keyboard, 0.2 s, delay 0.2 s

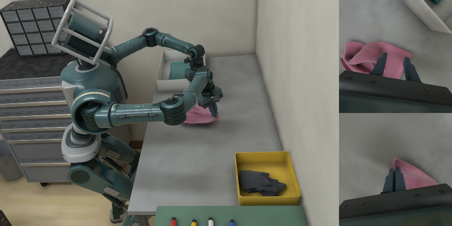R 103 902 1213, 18 98 1, -83 16 -54, 3. L 35 895 1425, -7 100 -3, 94 8 34, 40. Base. Camera 1769, -7 58 81, 99 12 0

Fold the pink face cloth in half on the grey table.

R> x3 L> d11 f19 s2 e3
